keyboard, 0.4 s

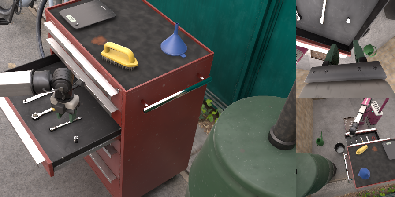R -241 1123 1034, 0 100 0, 95 0 -31, 42. Camera 1971, 5 70 71, 100 -7 0

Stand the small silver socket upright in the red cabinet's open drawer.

esc
